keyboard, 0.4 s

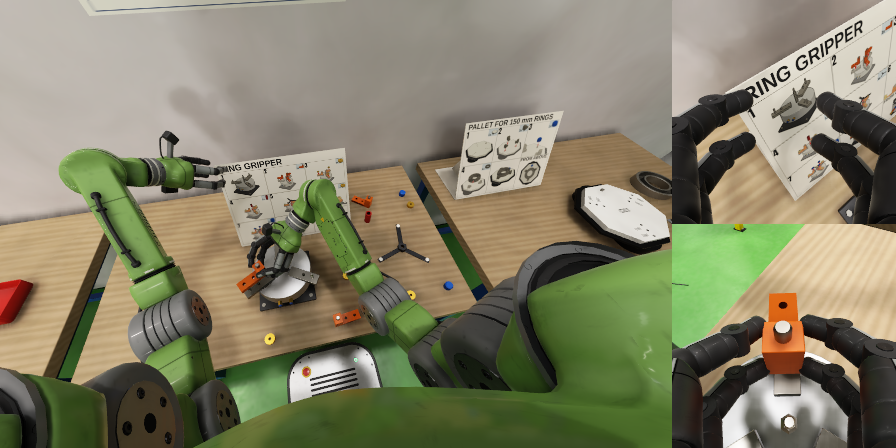R -202 569 238, -62 55 -55, -67 -1 75, 22, tips 18 -19 145, 18 19 146, -18 19 146, -18 -19 145. L -346 444 474, 33 65 69, 90 0 -43, 45, tips 18 31 147, 18 -31 147, -18 -31 147, -18 31 147. Base. Camera 745, 0 83 56, 100 0 0

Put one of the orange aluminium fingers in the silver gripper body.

R> a1 f15 w2 k1 e1 x15
